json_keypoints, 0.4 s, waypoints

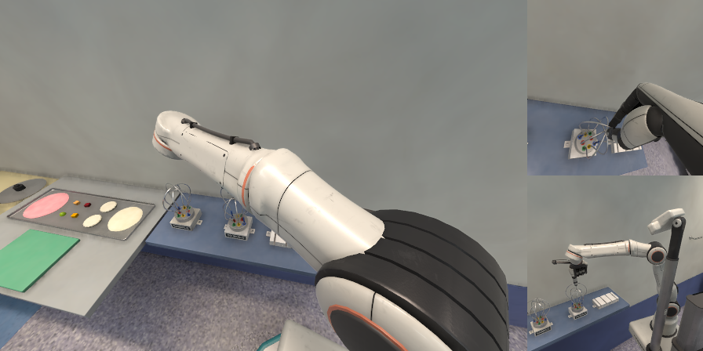R 402 478 260, 0 -2 -100, 97 -26 1, 0, tips 21 56 176, 23 75 178, 9 64 89, -14 61 80, -31 59 73. Base. Camera 19 192 691, 71 31 -63, 40 -92 0
{"arm": {"points": [401.5, 479.7, 380.4, 392.1, 480.4, 260.4, 411.4, 475.2, 260.5], "thumb": [20.9, 55.5, 176.1], "index": [23.3, 75.5, 177.8], "middle": [9.4, 64.4, 89.3], "ring": [-14.1, 60.8, 79.8], "little": [-31.0, 59.0, 72.6]}, "base": [0.0, 0.0, 0.000]}

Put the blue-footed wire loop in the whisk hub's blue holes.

{"arm": {"points": [401.7, 478.8, 377.7, 391.9, 480.5, 257.7, 411.1, 475.1, 257.7], "thumb": [22.3, 65.1, 173.2], "index": [24.6, 66.1, 174.4], "middle": [9.3, 63.6, 89.9], "ring": [-14.3, 61.2, 79.4], "little": [-30.2, 58.4, 72.6]}, "base": [-0.2, -0.2, 0.000]}
